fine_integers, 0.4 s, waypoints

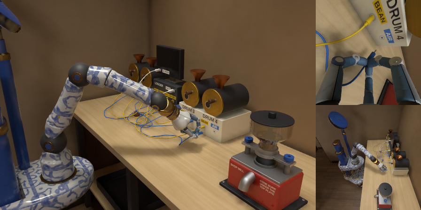R 595 -338 58, 69 -21 -69, 19 -87 46, 1, tips 0 -10 132, 5 2 130, -8 6 133. Base. Camera -171 -1165 599, 53 78 -34, 83 -56 -1
59524,-33837,5786,25420,5024,9705,126,0,-1048,13229,499,242,12955,-786,596,13279,0,0,0

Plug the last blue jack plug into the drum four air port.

62538,-34532,4637,25205,7027,10022,0,0,-497,12878,47,-9,12703,13,-4,12629,7,-6,-2
